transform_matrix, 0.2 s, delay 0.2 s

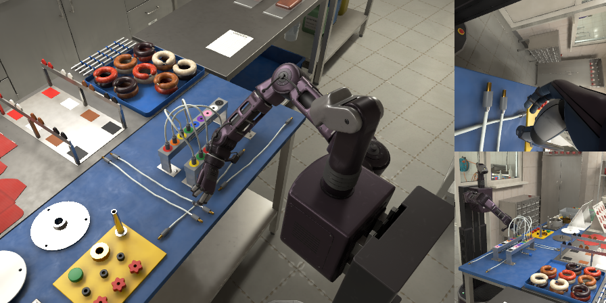R 448 54 79, 37 48 -79, -78 62 1, 29, tips 12 19 104, 20 60 105, 5 60 105, -8 34 55, -18 33 50. Base. Camera -148 502 1077, 49 -48 -73, -70 -72 0
matrix: -0.499 -0.782 0.373 0.448 -0.615 0.623 0.483 0.054 -0.611 0.012 -0.792 0.079; gripper: 0.029; thumb: 0.012 0.019 0.104; index: 0.020 0.060 0.105; middle: 0.005 0.060 0.105; ring: -0.008 0.034 0.055; little: -0.018 0.033 0.050
base: 0.000 0.000 0.000

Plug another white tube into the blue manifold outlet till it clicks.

matrix: -0.795 -0.559 0.235 0.453 -0.533 0.829 0.169 0.066 -0.289 0.009 -0.957 0.071; middle: 0.005 0.059 0.106; ring: -0.009 0.034 0.055; little: -0.017 0.033 0.050
